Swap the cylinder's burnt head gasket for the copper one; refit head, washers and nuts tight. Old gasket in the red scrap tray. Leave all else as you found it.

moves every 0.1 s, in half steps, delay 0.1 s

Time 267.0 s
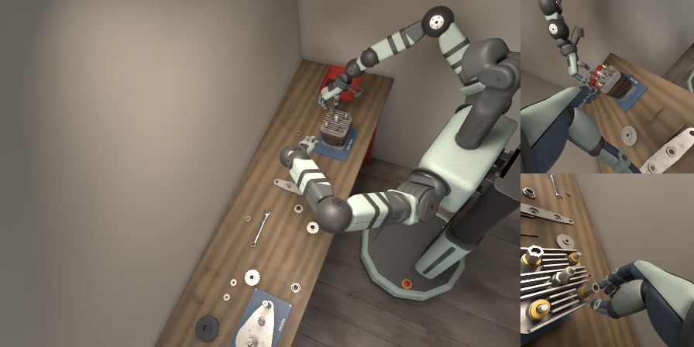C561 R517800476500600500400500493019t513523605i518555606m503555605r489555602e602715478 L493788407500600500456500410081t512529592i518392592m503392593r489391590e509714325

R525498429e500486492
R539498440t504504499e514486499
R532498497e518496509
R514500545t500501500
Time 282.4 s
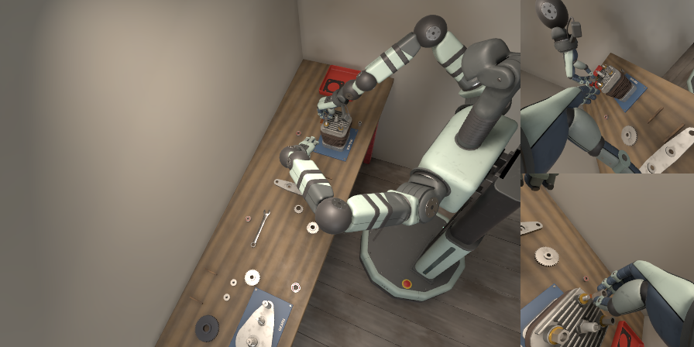C561 R512794459500600500408500540006t512529604i518549606m503546605r489542602e592708462 L493788406500600500456500410081t512529592i518392592m503392593r489391590e509714324

hold
R502502500
R502508500
R502516498
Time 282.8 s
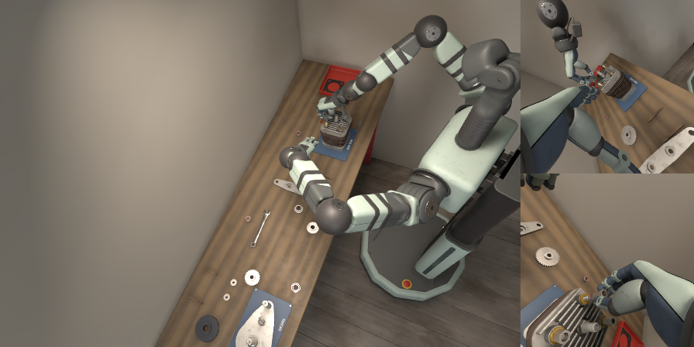C561 R512794459500600500408500540006t512529604i518549606m503546605r489542602e592708462 L493788406500600500456500410081t512529592i518392592m503392593r489391590e509714324

R500518498
R500518498
R502516498
R504510500
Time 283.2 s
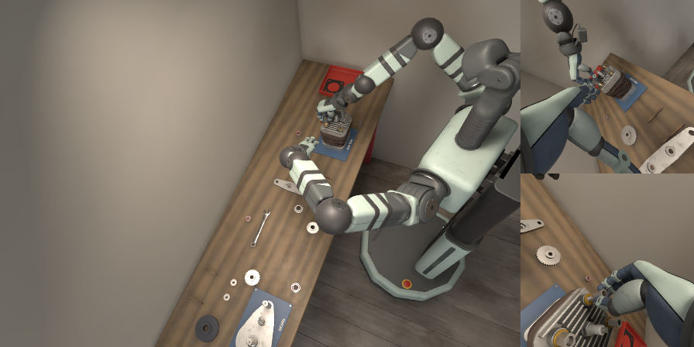C561 R511798459500600500408500540006t512529604i518549606m503546605r489542602e590710462 L493788406500600500456500410081t512529592i518392592m503392593r489391590e509714324

R504506500
hold
hold
hold
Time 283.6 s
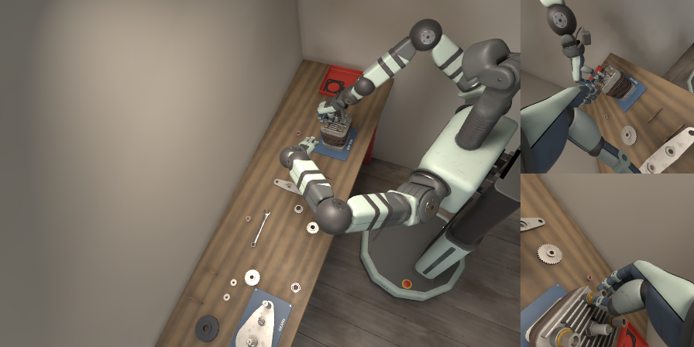C561 R511800459500600500408500540006t512529604i517549606m503546605r489542602e589711462 L493788406500600500456500410081t512529592i518392592m503392593r489391590e509714324

Rt501506498i500495498m500499499
Rt500501500i500501500m500499500
Rt500499500m500501500r500501500
hold
